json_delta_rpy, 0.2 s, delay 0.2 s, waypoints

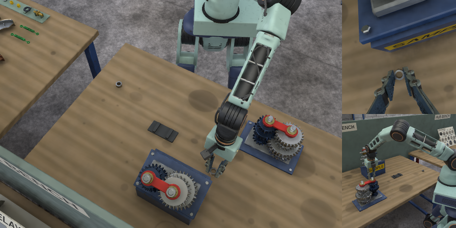R 659 -17 53, 16 -8 -98, -49 -87 -1, 23. Base. Camera 1111 -132 1131, -52 -3 -85, -6 100 0

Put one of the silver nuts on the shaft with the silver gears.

{"arm": {"position": {"x": -29.0, "y": 66.5, "z": 58.3}, "rotation": {"roll": -0.1, "pitch": 0.2, "yaw": 0.1}, "grip": 0.09}, "base": {"forward": 0.0, "left": 0.1, "turn_left": 0.0}}
